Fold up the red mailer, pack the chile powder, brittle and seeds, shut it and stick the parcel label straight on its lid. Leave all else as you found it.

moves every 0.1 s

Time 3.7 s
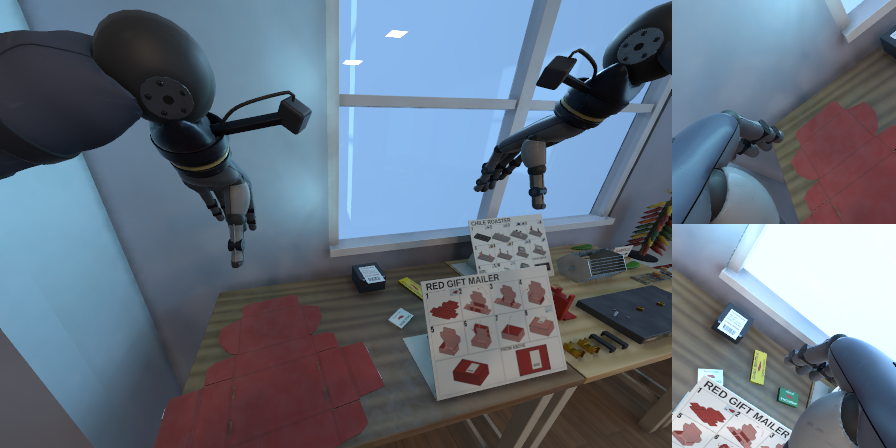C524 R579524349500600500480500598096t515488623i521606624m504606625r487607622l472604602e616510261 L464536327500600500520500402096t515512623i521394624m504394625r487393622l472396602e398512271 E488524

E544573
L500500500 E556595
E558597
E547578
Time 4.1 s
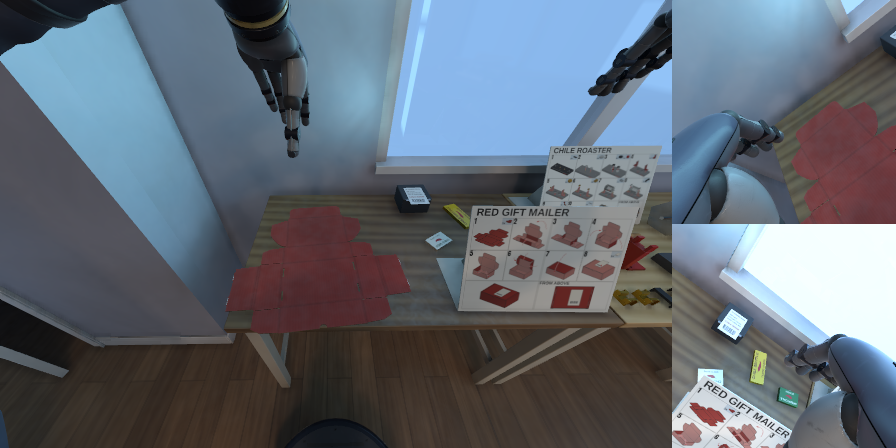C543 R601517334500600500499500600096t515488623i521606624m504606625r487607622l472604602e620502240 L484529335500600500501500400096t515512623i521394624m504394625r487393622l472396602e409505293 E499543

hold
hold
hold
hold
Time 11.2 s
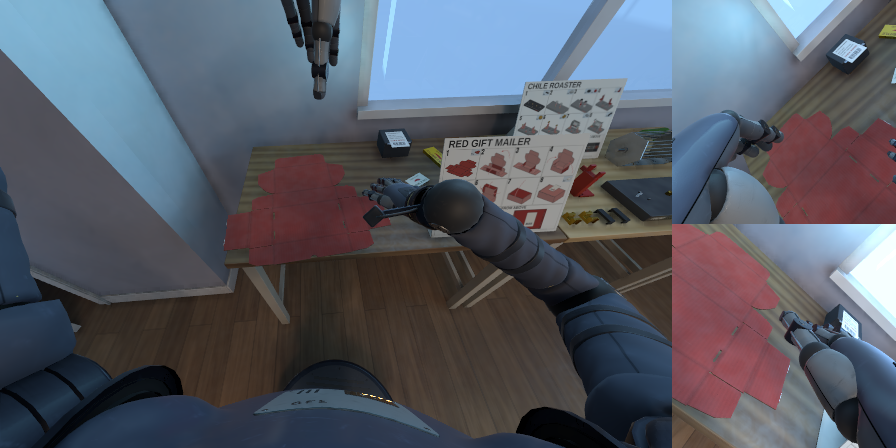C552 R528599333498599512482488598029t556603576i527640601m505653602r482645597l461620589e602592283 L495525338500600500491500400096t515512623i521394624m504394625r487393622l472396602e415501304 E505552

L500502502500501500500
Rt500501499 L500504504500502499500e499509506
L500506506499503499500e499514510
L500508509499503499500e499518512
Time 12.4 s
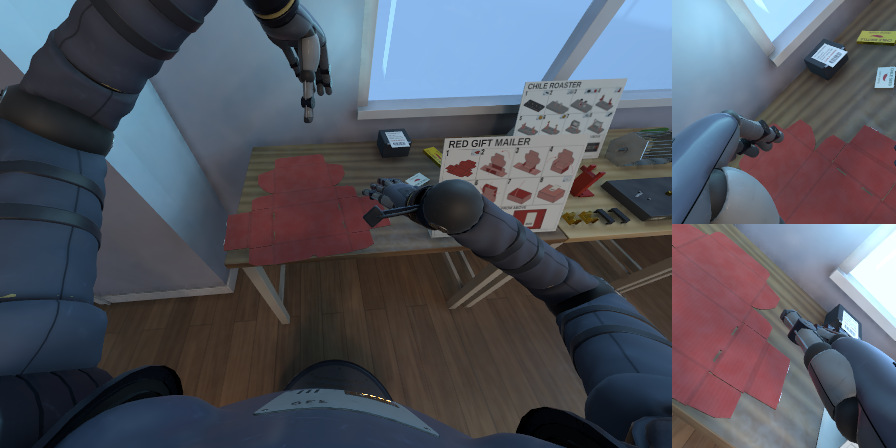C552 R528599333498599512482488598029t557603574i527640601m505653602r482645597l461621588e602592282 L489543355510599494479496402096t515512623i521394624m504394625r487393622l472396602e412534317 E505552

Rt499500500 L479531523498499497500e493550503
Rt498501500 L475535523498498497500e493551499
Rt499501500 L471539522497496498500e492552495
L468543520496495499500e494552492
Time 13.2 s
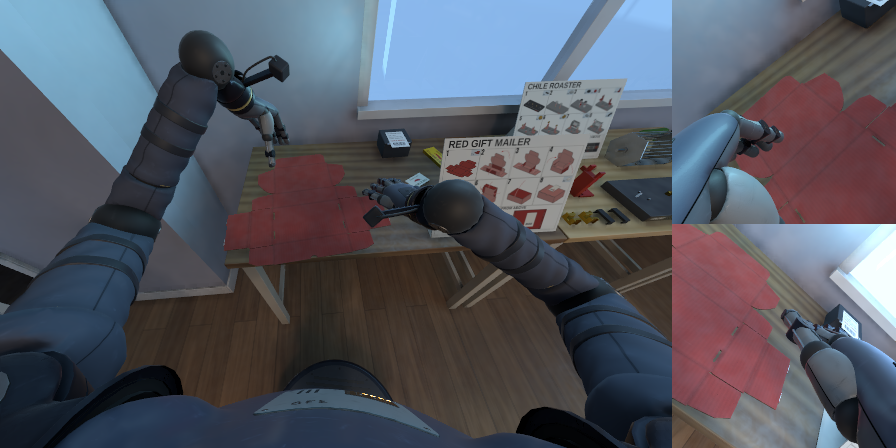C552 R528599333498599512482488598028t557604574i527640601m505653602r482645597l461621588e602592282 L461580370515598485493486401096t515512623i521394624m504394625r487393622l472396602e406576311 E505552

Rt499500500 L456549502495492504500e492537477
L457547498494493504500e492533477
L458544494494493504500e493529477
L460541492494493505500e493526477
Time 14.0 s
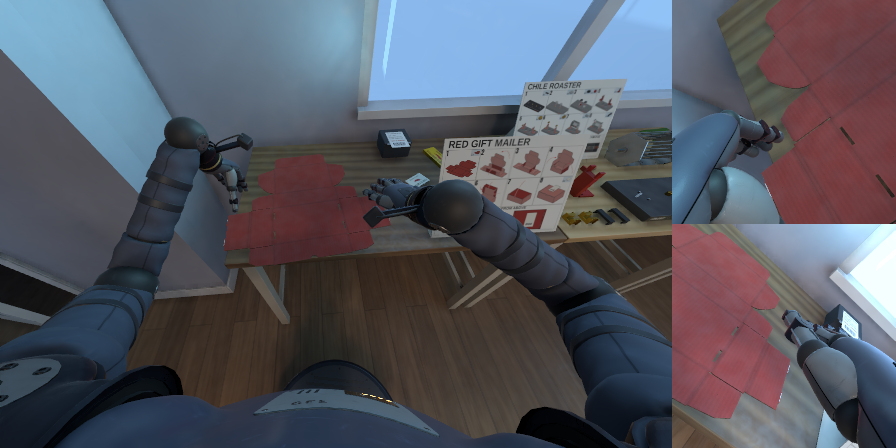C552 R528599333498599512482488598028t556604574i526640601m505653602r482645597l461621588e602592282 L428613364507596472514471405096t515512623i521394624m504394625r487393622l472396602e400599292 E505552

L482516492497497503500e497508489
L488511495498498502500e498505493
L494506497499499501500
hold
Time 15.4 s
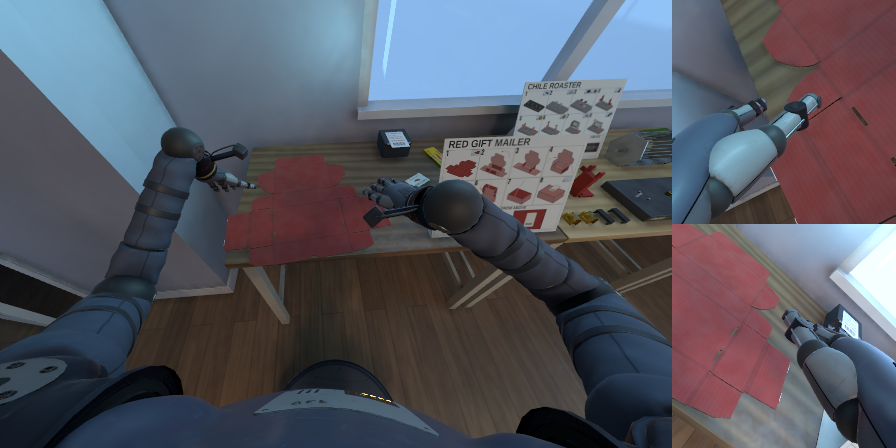C552 R528599333498599512482488598028t556604574i526640601m505653602r482645597l461621587e602592282 L424617362506595470517469406038t572409581i526360601m504351606r483363605l463383593e399602288 E505552

Lt482481490m501494493r499489490l496491490
Lt488493498i501497496r499495495l498497496
R500501503l499503497 Ll499498497
R500503511498500500500 L500503499t496498499
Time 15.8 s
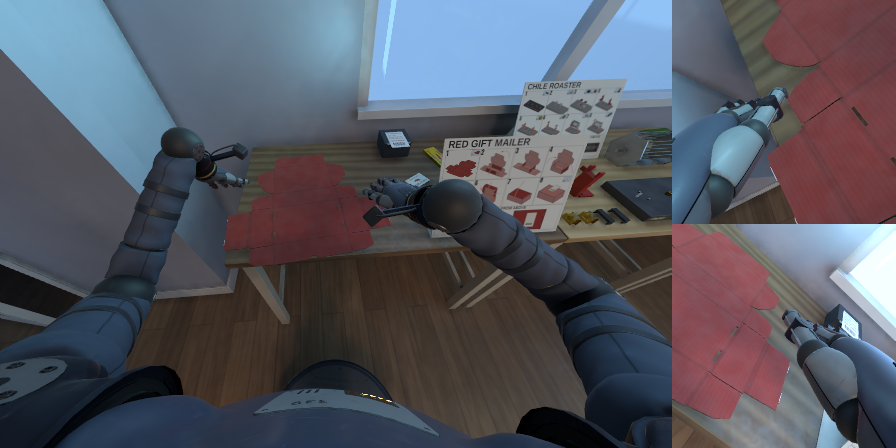C552 R528600334498599511482488598028t556604574i526640601m505653602r482645597l460623586e602592283 L424617362506595470517469406028t556397576i527360601m505347602r482355598l461380589e399602288 E505552

R499507521495500499500 L500506499
R498511531492500499500 L500508500t500499499
R498513539490500498500l500499501 L499509501
R499514543490500498500 L500510500
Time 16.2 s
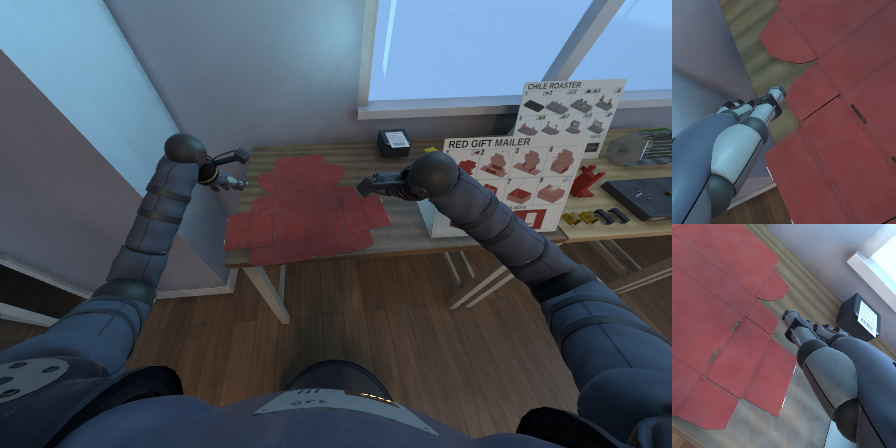C552 R528604347500600498482502598028t556604574i526640601m505653602r482645597l460623585e597591288 L424620362506595470517469406027t555396575i527360601m505347602r482355597l461379588e399603287 E505552

R499515544490500498500 L500511500
R499515544490500498500 L500512499
R498516545490500498500 L500512499
R498517544490500498500 L500511500
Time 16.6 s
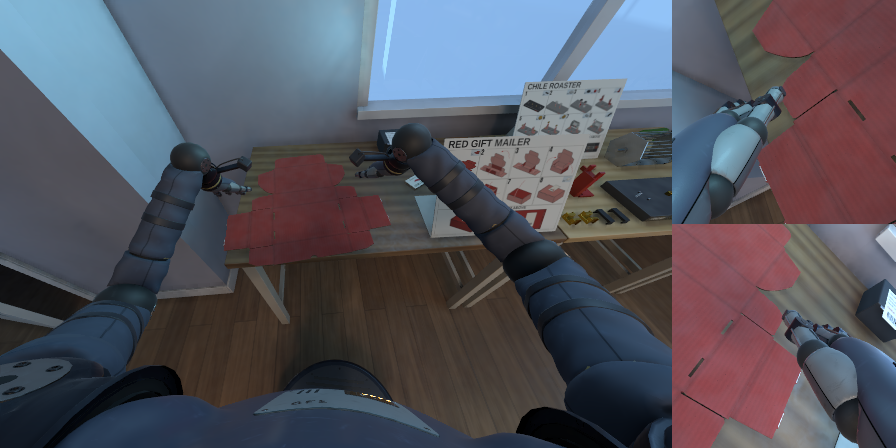C552 R527611366503598482482519597028t556604574i526640601m505653602r482645597l460623585e587587297 L424625361506595470517469406027t555396575i527360601m505347602r482355597l461379588e399604285 E505552

R498520542491500498500 L500510500
R499526537492500499500 L500509500500500501500
R500531529494500499500 L500508500
R500531518497500499500 L500507499
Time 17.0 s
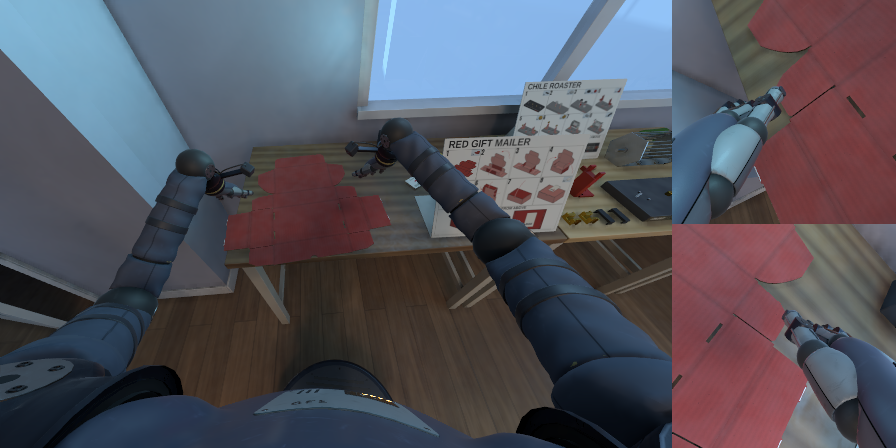C552 R527623379505595469482531593028t556604574i526641601m505653602r482645597l460623585e573582304 L424629361505595470518469406027t555396575i527360601m505347602r482355597l461379588e400605283 E505552

R500528508i500503496 L500506499
R500523502 L500505499
R500516500 L501504500
R500508500
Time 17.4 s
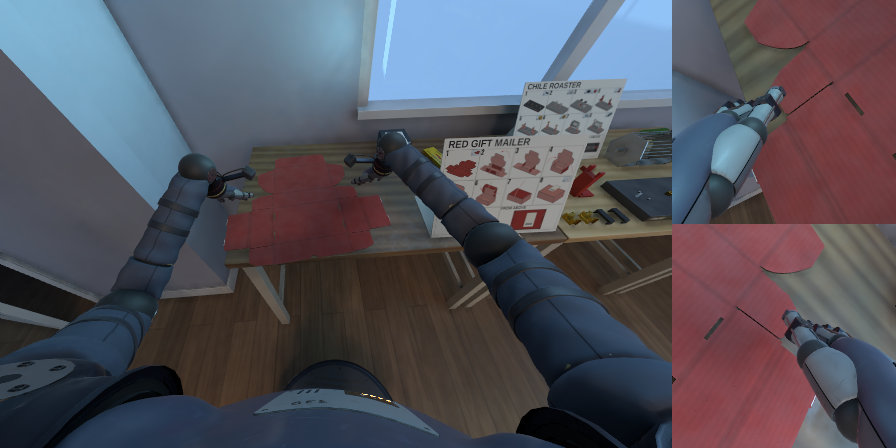C552 R527631381505595470482531593028t556604574i526641601m505653602r482645597l460623585e570584304 L424632361505595470518469406027t555396575i527360601m505347602r482355597l461379588e400606283 E505552

L500501500
hold
hold
hold
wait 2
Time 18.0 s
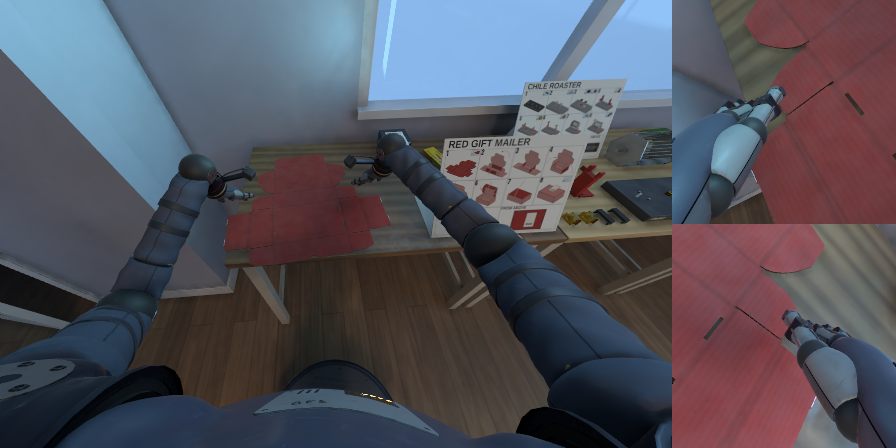C552 R527632381505595470482530594028t556604574i526641601m505653602r482645597l460623585e570585304 L424632361505595470518469406027t555396575i527360601m505347602r482355597l461379588e400606282 E505552

Re494507498
Re488513496
Re486514495
Re486512496
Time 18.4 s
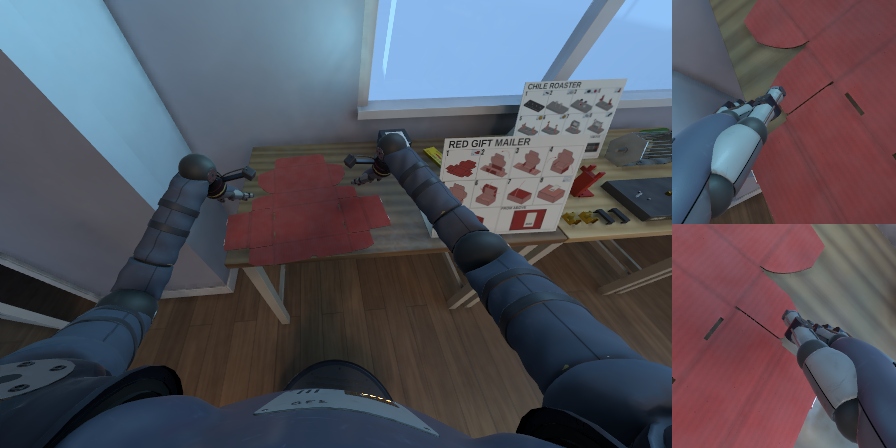C552 R527632381505595470482530594028t556604574i526641600m505653602r482645597l460623585e566589302 L424632361505595470518469406027t555396575i527360601m505347602r482355597l461379588e400606283 E505552

Re488509496
hold
hold
hold
hold
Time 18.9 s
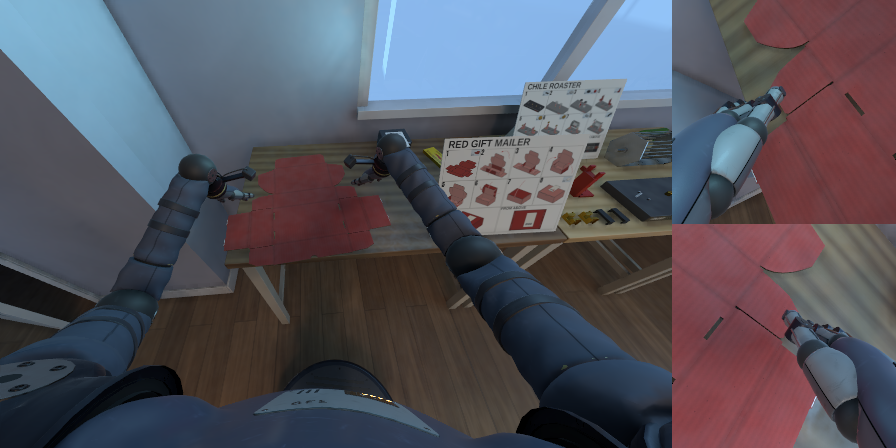C552 R527632381505595470482530594028t556604574i526641600m505653602r482645597l460623585e563591302 L424632361505595470518469406027t555396575i527360601m505347602r482355597l461379588e400606282 E505552

R500508500 L500508500
R500517499 L500516499
R500520499499500499500 L501520499
R500518500 L500519499
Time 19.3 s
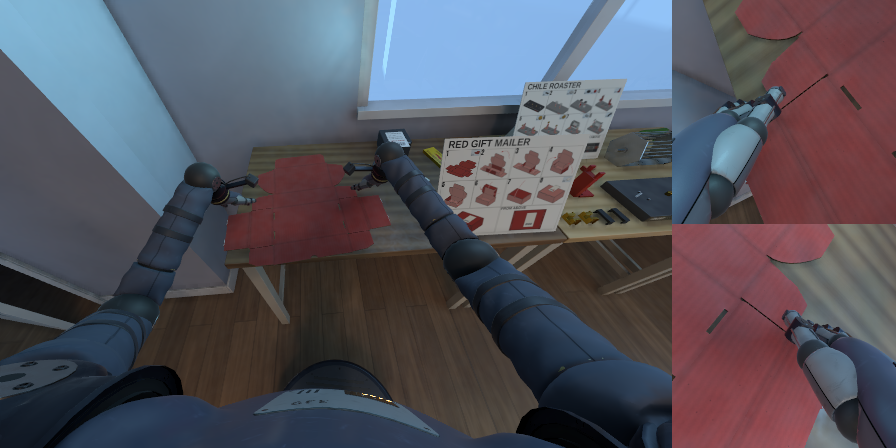C552 R527638381506595469482531593028t556604574i526641600m505653602r482645597l460623585e562593301 L424638361505595470517469406027t555396575i527360601m505347602r482355597l461379588e400608281 E505552

R500514500 L500515500
R501512500 L500511500
R501508500 L500508500
R500506499 L500505500
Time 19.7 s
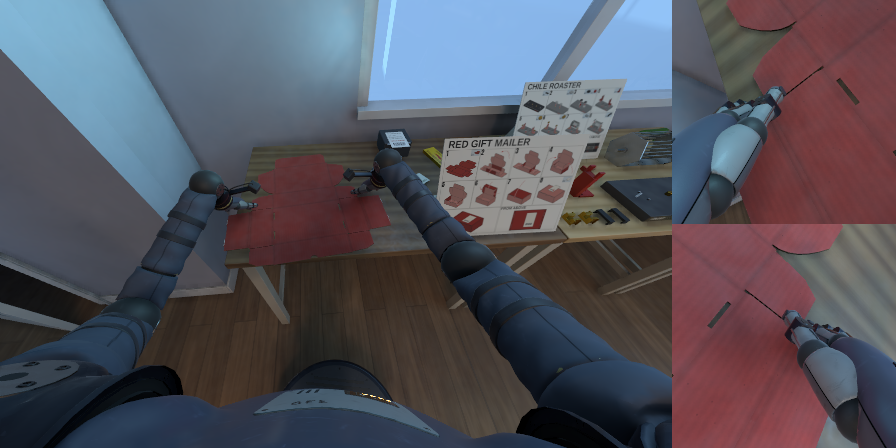C552 R527643381506595469482531593029t556604574i526641600m505653602r482645597l460623585e561594300 L424643361505595470518469407027t555396575i527360601m505347602r482355597l461379588e401609279 E505552

L500502500
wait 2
L500500500
L501500499
R499502496 L503501496
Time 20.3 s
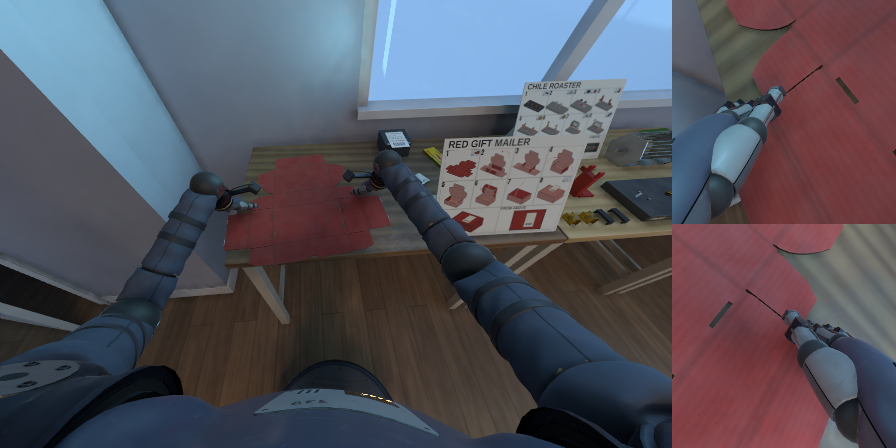C552 R527643381506595470482531593029t556604574i526641600m504654601r482645597l460623585e561594300 L424643361505595470518469406027t555396575i527360601m505347601r482355597l461379588e401610279 E505552

R498502492m501499501 L505501493
R498501490 L506501493m500501502
R498501491m501497503 L505501493m500501502
R500501488499501500500 L504501491
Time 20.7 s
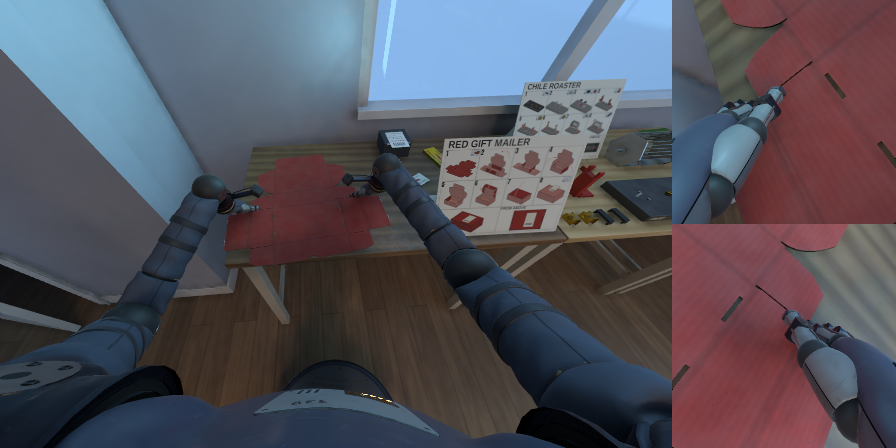C552 R526644377506595470482530594029t556604574i526641600m504655600r482645597l460623585e563597298 L426644358505595470518470406028t555396575i527360601m505346601r482355597l461379588e401611277 E505552

R503501484m501497504 L503500489499501500500m500501501
R505501480499502500500 L503500485499502500500
R506501476499502500500m500497504 L504500482i500497496
R507501472499502500500m499496504 L505501480499502499500m499501502
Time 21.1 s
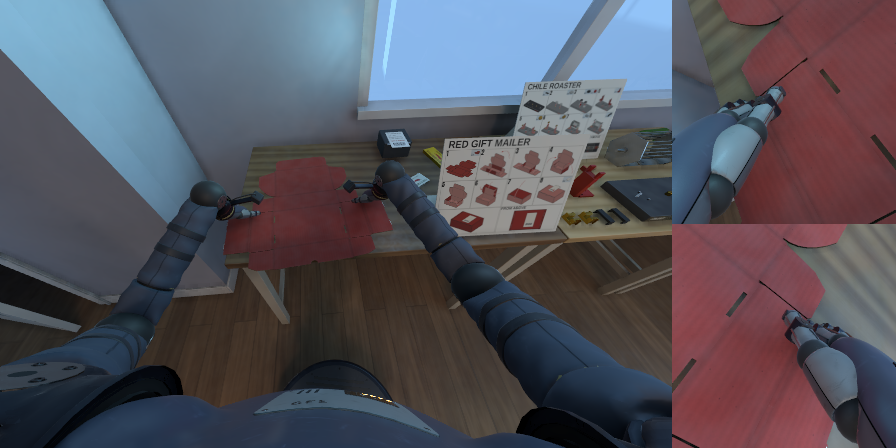C552 R527644369505595470485530594029t556604574i526641600m505655600r482645597l460623585e568603292 L427644352504595470516470406028t555396575i527360601m505346601r482355597l461379588e399612272 E505552

R507501470499502500500 L506500479499502499500
R507501469498502500500m499496504 L506500477499503500500
R508501468498503500500 L506501476m500502502
R508501468m500497504 L506501477499502500500m501501501
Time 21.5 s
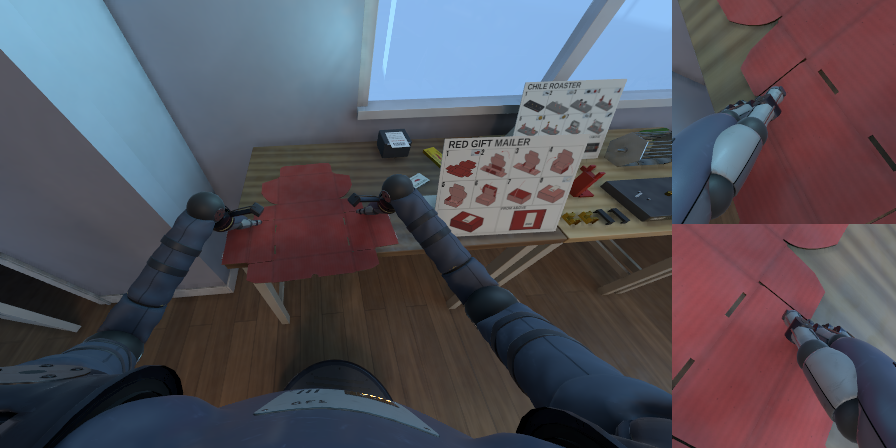C552 R530644356504595470488530595029t556604574i526641600m505654601r482645597l460623585e575610283 L430644343504595470513470406028t555396575i526360601m503345600r482355597l461379588e396613265 E505552

R507501469498502500500m500496505 L506500478499503500500m501501502
R506501472498502500500m500497504 L505500480m501503504
R506501474498502500500 L504501482499502500500m501503504
R505501478498502500500m499496504 L504501484m501504504
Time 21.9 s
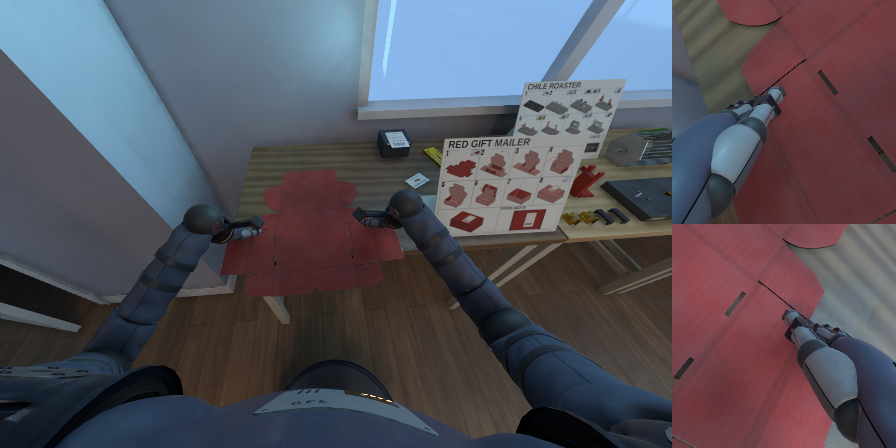C552 R533643344503595470490530595029t556604574i526641600m505654602r482645597l460623585e581614274 L432644334502595470510469405028t555396575i526360601m504345601r482355597l461379588e394614259 E505552

R504501482m499496504 L504501487499501499500m501504504
R503501490499501499500 L502501493
R502502496 L501501498499501500500
L500501500m500503503
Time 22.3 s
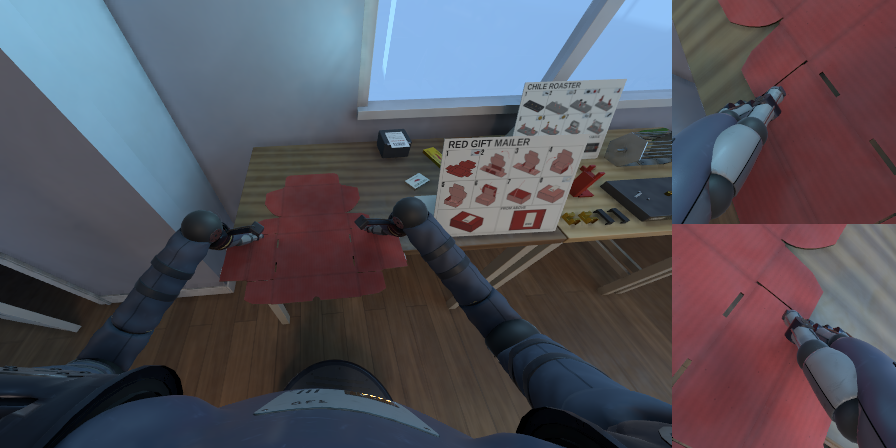C552 R534643339503596471492530595028t556604574i526641600m504653602r482645597l460623585e583615271 L433644331502595470508470405028t555396575i526360601m505346602r482355597l461379588e394614256 E505552

R500501500
R500499499498499500500 L500499499500501500500
R500491496500494501500 L501494492503505500500
R500482493502488501500m500498503 L501488484507509499500m500502503
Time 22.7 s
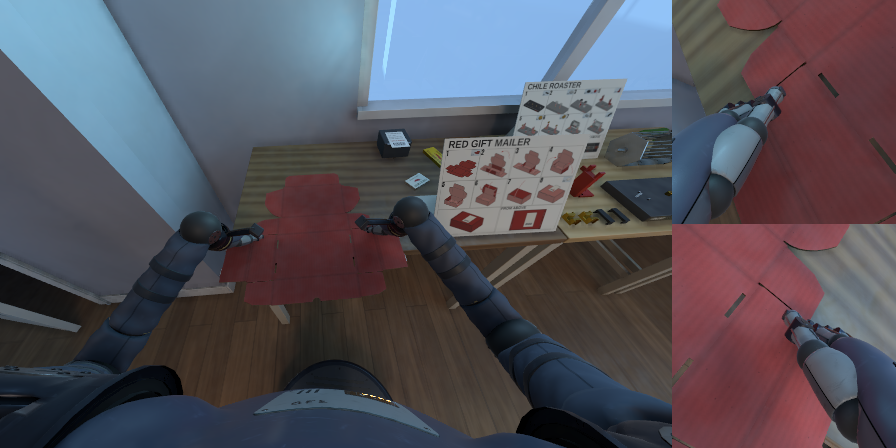C552 R534642338504595471488530595028t556604574i526641600m503651604r482645597l460623585e583615271 L433643329501596471505471404026t555396575i526360601m504348604r482355597l461379588e392613254 E505552

R498476491503484501500m501501500 L502486479509512499500m500499500
R495477492504483502500m501502497 L504489478510514499500m500498498
R489483496504482502500 L506496479510515497500
R483489499503481502500m500502497 L508502479509515496500m500499498
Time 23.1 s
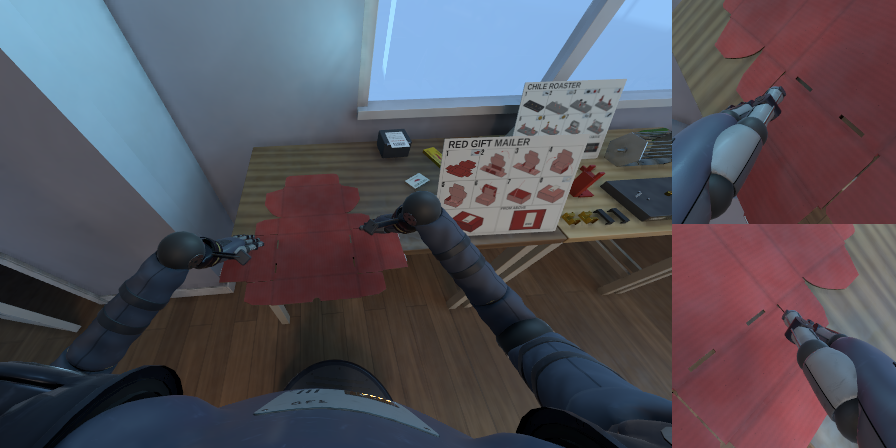C552 R532633336508597478464524590028t556604574i526641600m504651605r482645597l460623585e587613272 L434638321499599486485486402027t555396575i526360601m504347603r482355597l461379588e385608241 E505552

R478495502502481503500m500503496 L510506479508515496500
R475500504502482503500m500503496 L511508480508515496500
R473502505502482503500 L511509480508515495500
R472502505502482503500 L510509480508515495500
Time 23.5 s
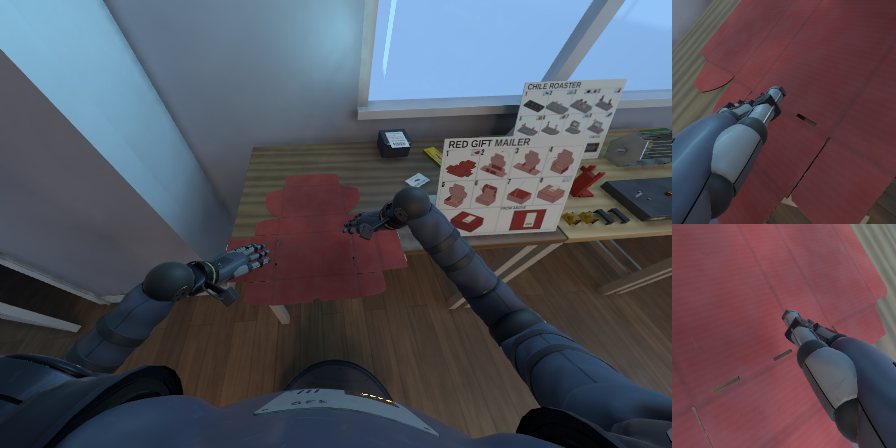C552 R521632337510598483440519577027t556604574i526641600m504650606r482645597l460623585e584612276 L439641312504600498463500407027t555396575i526360601m504347602r482355597l461379588e382602226 E505552

R472502505502482504500 L510509480508515495500
R472503505502482504500 L510509480508515495500
R473502506502482504500 L511509480508515496500
R473503506502481503500 L511509480508515496500
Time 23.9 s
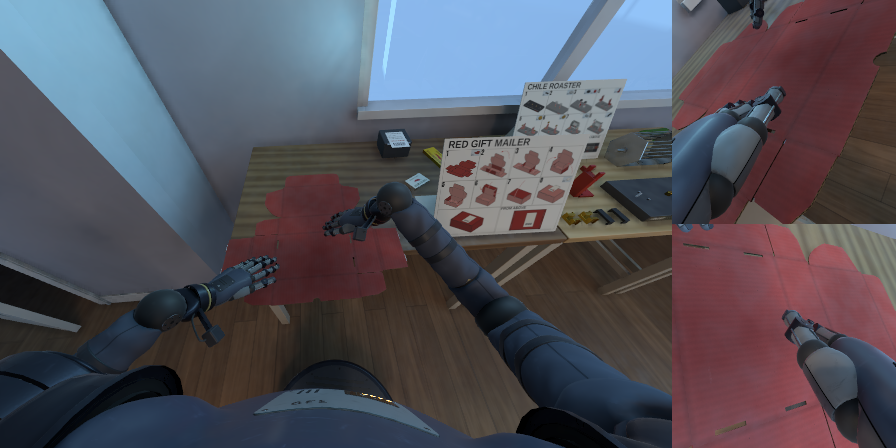C552 R509634340509599489420514558027t556604574i526641600m504650606r482645597l460623585e578610281 L444645304511599509443513419027t555396575i526360601m504347602r482355597l461379588e377593217 E505552

R473502506502481503500 L510509480508515495500
R473503505502482503500 L510510480508515495500
R473502505503482504500 L514510477507515495500
R472502505503482504500 L519511473507514495500
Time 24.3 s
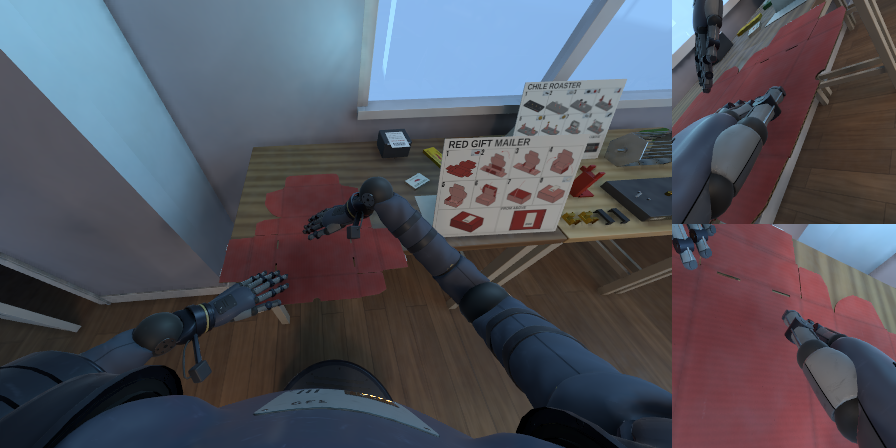C552 R497635343507600494406509534027t556604574i526641600m504650606r482645597l460623585e571608287 L449649295521596517428526436027t555396575i526360601m504347602r482355597l461379588e370581219 E505552

R473502506502482503500 L525511467505511496500
R473503506502482503500 L530512465503508497500
R474502505502482504500 L534516469501505499500
R477501504502484504500 L534521477500503500500
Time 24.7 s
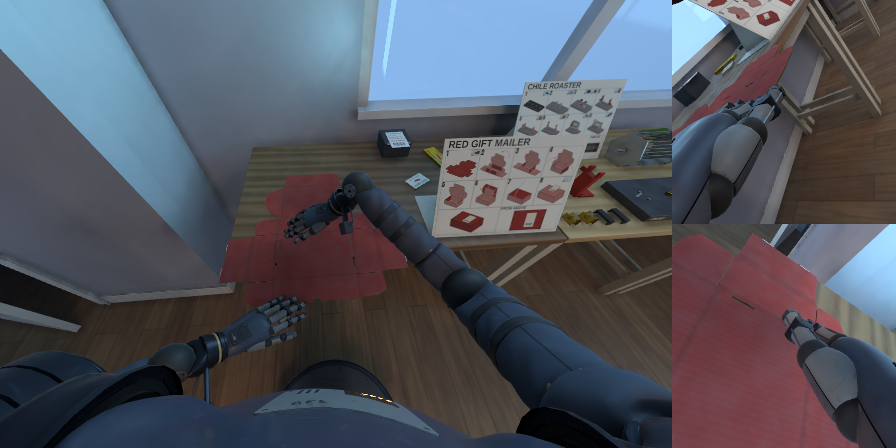C552 R485636345504600499400504507027t556604574i526642600m504650606r482645597l460623585e561604292 L462655281527595519421533448027t555396575i526360601m504347602r482355597l461379588e373585215 E505552

R486501503501490502500 L529522487499502501500
L521519495498501501500
R500500500 L511511499e515516493
L504503500e506506496
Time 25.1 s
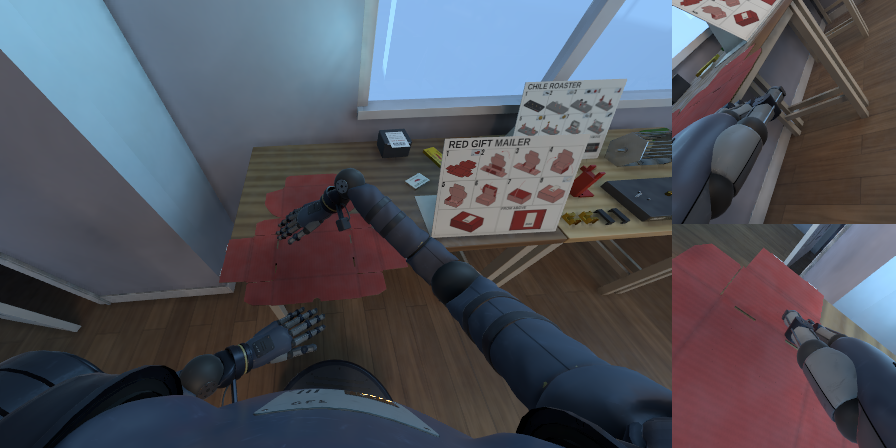C552 R481636346502600500400502498027t556604574i526642600m504650606r482645597l460623585e558602294 L471663278526595517420531448027t555396575i526360601m504347602r482355597l461379588e383596209 E505552

Le501501499
hold
Rm500501498
Rt510492504i500498502m500497502r500500501
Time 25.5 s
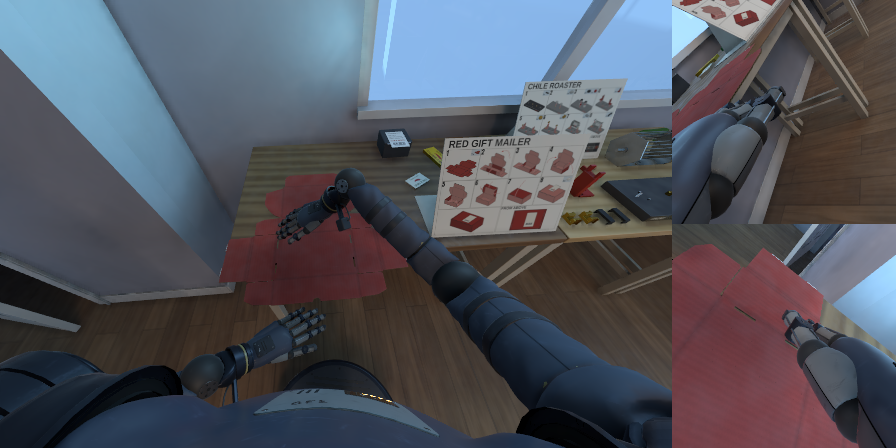C552 R482636346502600500400502498027t556604574i526642600m504649607r482645597l460623585e558602294 L471662278526595517420531448027t555396575i526360601m504347602r482355597l461379588e383596209 E505552

Rt522467521i498486513m500491508r501494506l501499501
Rt514437538i496478518m500478513r503487512l504496505
Rt481414545i495470519m500466513r505471520l507490511
Rt442413531i497477513m500467509r504471517l509487512
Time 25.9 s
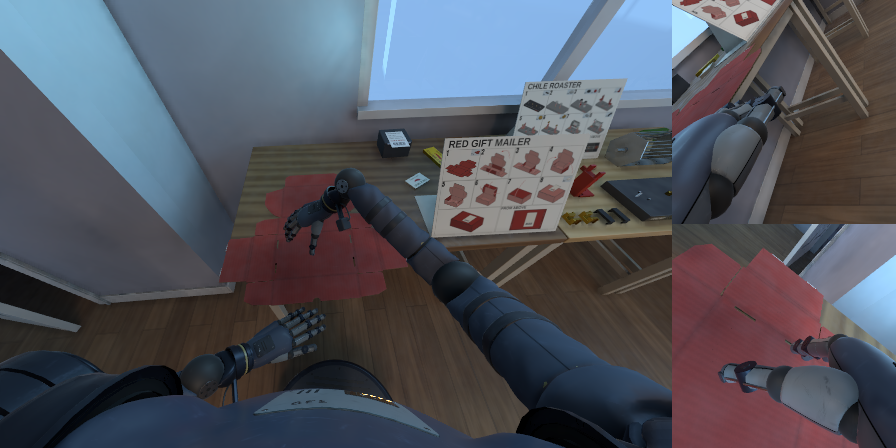C552 R482636346502600500400502498069t564533618i522615620m504619624r486625614l465617593e558602294 L471662278526595517420531448027t555396575i526360601m504347602r482355597l461379588e383596209 E505552

Rt448442514r503478511l508486512
R500500500t464469500r501487505l505491507
Rt488488497
R500502500t493501500i500496501m500496500r500493501l501495503 L500502501
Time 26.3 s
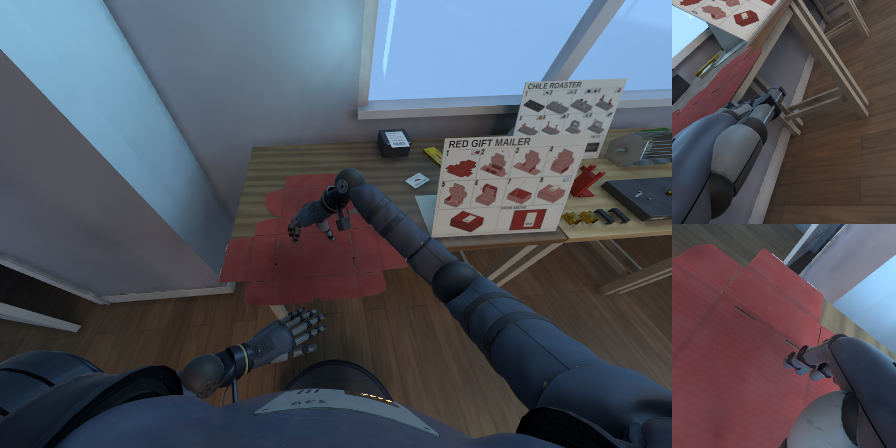C552 R482636346502600500400502498096t518489624i521604625m504606626r487607621l471605602e558602294 L471663278526595517420531448027t555396575i526360601m504347602r482355597l461379588e383596209 E505552

R500510500m500495500r500494500 L499510505
R500519500i500498500r500495500l501497502 L499516510
R500523500t500503501i500503499m499500500l501498501 L500510517
R500521500t500513502i500499500m500498500 L500498522
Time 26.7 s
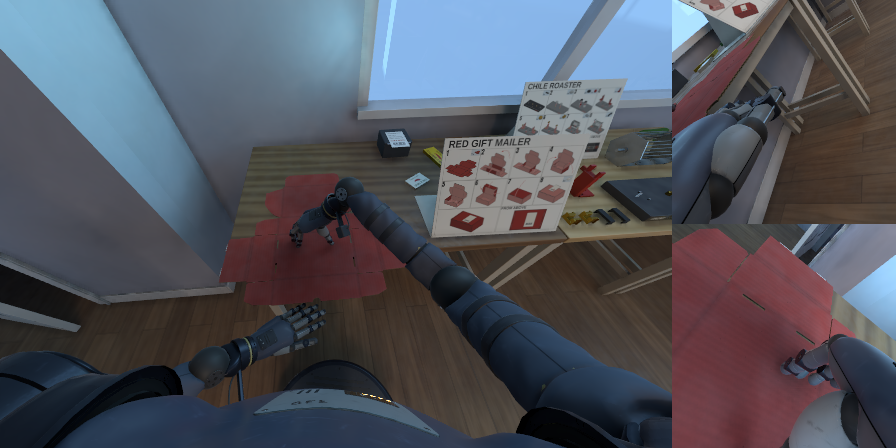C552 R482644346502600500400502499091t515494625i521597627m504602626r488601621l472601604e557604292 L471667283526595517420531448027t555396575i526360601m504347602r482355597l461379588e383599214 E505552

R500516500t500502501i500505499m499500500 L503486517500500501500
R501515499t500511502i499500500m500497500 L506477509
R502514499t501516502i500497501m500495501 L506472507499500501500
L503471509499500502500
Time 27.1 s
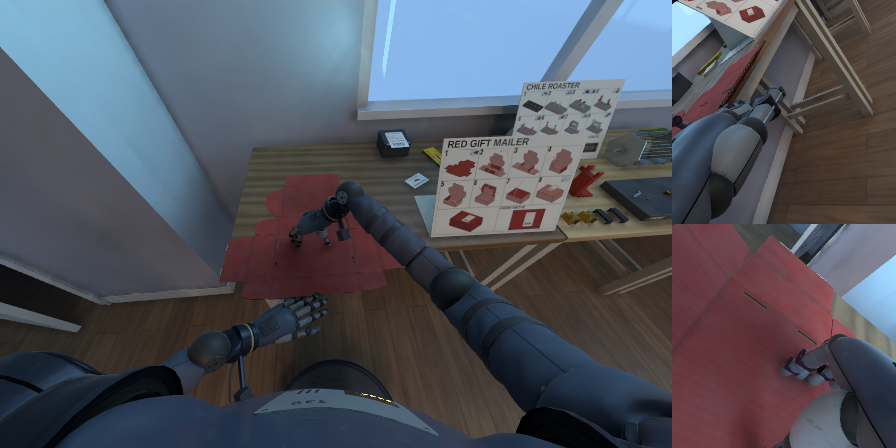C552 R481645347500600501400500499084t514499626i520596627m504601624r488601621l472600604e557605292 L472658288524596516420529448027t555396575i526360601m504347602r482355597l461380589e384601216 E505552

R502514500499500497500t501515501m500495501 L501471513499499502500
R502514500t501514501 L500472516498498503500l498497495
L500473520497497504500l498496494
Rt501512501i500497500 L499475524497496505500
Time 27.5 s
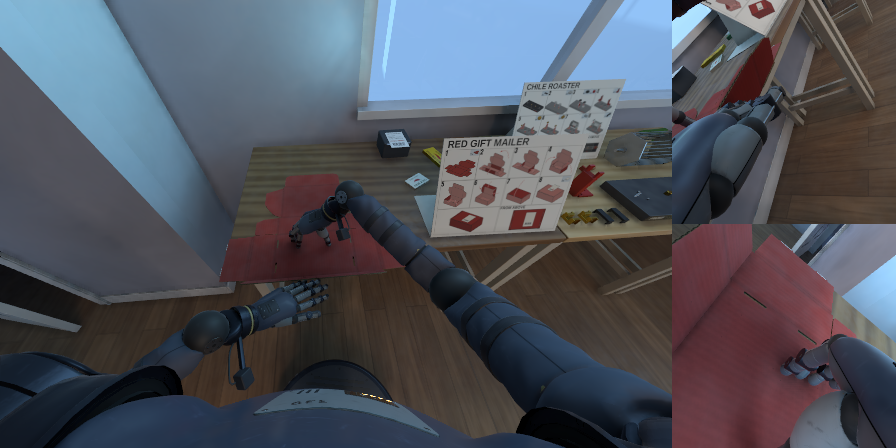C552 R481644347500600501400500498083t514500626i521596627m504601624r488601621l472600604e557605293 L472647293518598512420522444027t555396575i526360601m504347602r482355597l463382592e387605219 E505552

Rt501509501i500499500m500496501 L500478528496494507500l497494491
Rt501507501 L500480532494492510500l496494490
Rt501504500i500501500m500497501 L500482530491491511500l495494490
Rt501501500i500502500m500498501 L500483525490489511500l495495491
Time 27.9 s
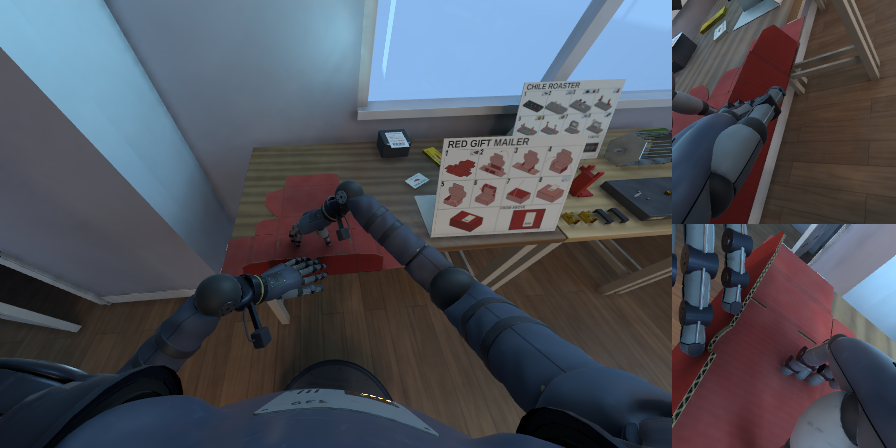C552 R481644347500600501400500498084t514500626i521596627m504600625r488601621l472600604e557605293 L472639304503600503425504434027t555396575i526360601m504347602r485356599l460377583e396617233 E505552

Rt501499500i500503499 L499484519489489511500l497497495
Rt501498500m500499501 L497487515488489511500l501500502
Ri500504499 L500494513487490511500r497499498l502502505
Ri500504499 L502501513487492512500l502503505
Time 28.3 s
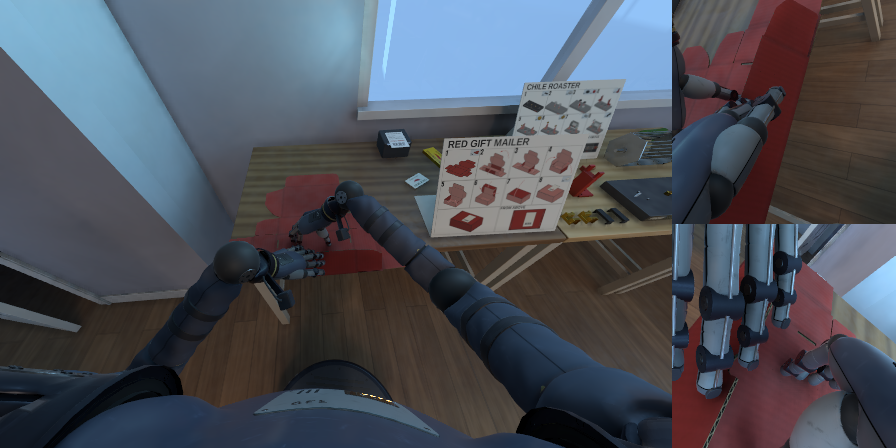C552 R480644347500600501400500498084t514499626i521595627m504599624r488601621l472600604e557605293 L472634309488598486436482425028t555396575i526360601m508346600r482355597l460376583e407623253 E505552

Rt501501500m500499501 L504506512486494512500r501500500
Rt501502500i500502499 L504508510486494511500m495502503r501500500l500501501
Rt501501500i500502499 L502509507490496508500m495503503e513499522
Rt501499500i501503499m500499501 L500509505m494504505e502498511
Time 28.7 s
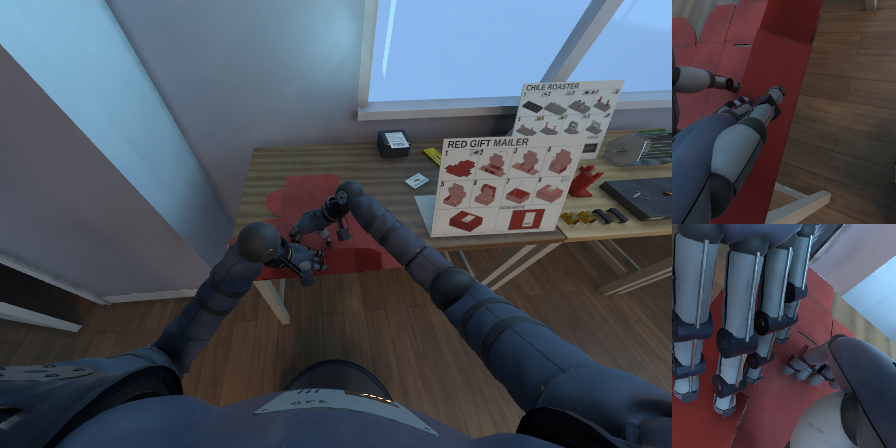C552 R481645348500600502400500499085t513499625i520597626m504600625r488601621l472600604e557605293 L473634311480595476442469425029t555396575i526360601m508344598r483355597l460377585e415624265 E505552

Rt502498500 L497505499499501500500m493505506e488496498
Rm500500501 L495500493504504495500m493504505e478495484
Rt501497500 L494498491508505492500m493505506e475495475
L495499494509506490500m495504505e475494470
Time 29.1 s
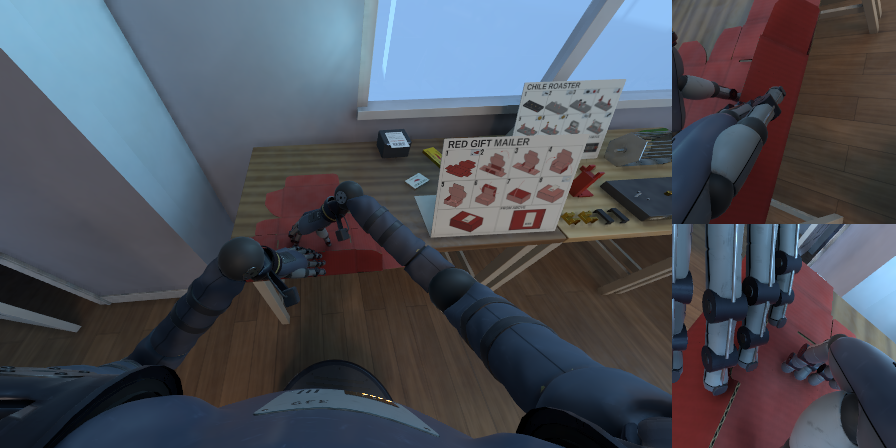C552 R480644347500600501400500498086t514497626i521598626m504599624r488601621l472600604e557605292 L472633307489599488435483426027t555396575i526359601m503348603r483355597l460377585e407621258 E505552

L496504499510507490500
R504512500t501497499i500502500 L496508503510507489500m498502501
R504502500t501498499i500501500 L491508501510508489500m499502502
R504492499499502498500 L484504498509510490500m500501500
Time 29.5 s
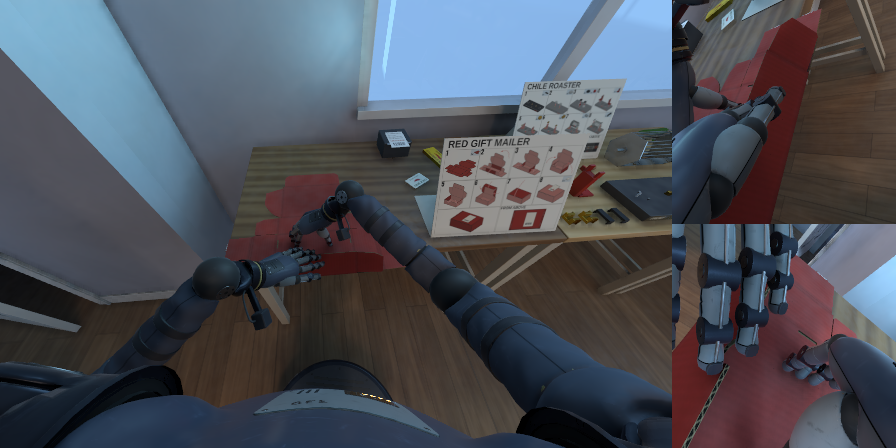C552 R481644346501600501400501499089t515496625i521600626m504601625r488601621l472600604e557605292 L469636307504600503425505434025t555396575i526359601m502351607r483355597l460377585e395616242 E505552

R502486498499509499500 L474494495507514493500m500498498
R501484496499515500500t500497499i500501499 L467485495504515495500m500497496
R501490494498517500500 L464485503501511497500m502496496
R501497496499511500500t500498500 L476493506500505499500m503497497
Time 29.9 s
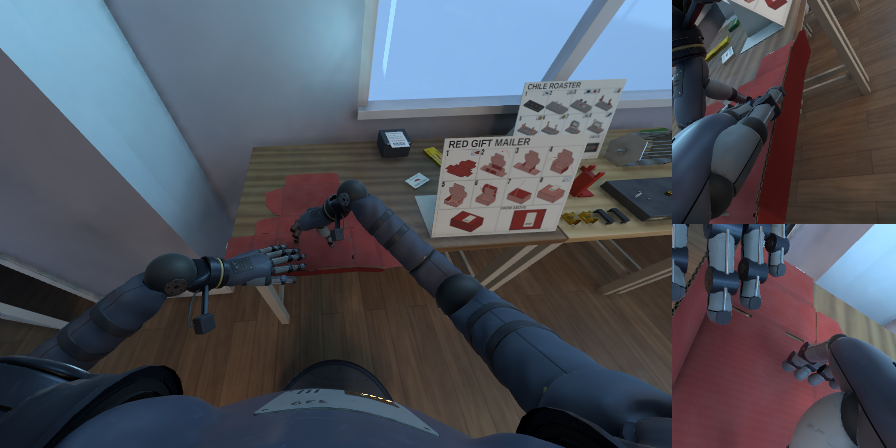C552 R482639345501600499401501517091t515494624i521600625m504600625r487601621l472600604e560607290 L458631307511599507415514449027t555396575i526359601m502348604r483355597l460377585e376597237 E505552

R501501499500504500500
L500501501
hold
hold
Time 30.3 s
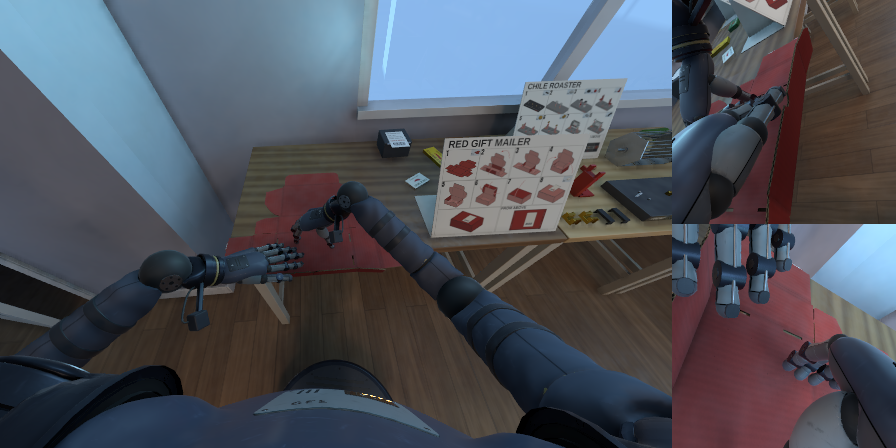C552 R482639344501600499402501520092t515493625i521600625m504600625r487601621l472600604e561608289 L455631308512599507415514449028t555396575i526359601m504346602r483355597l460377585e374594237 E505552

R500499499500503500500 L492499504500501500500
R500499498499508501500 L482498509500502499500
R501499496499513501500 L470500518500501499500
R502499494499516501500 L462502525501499499500
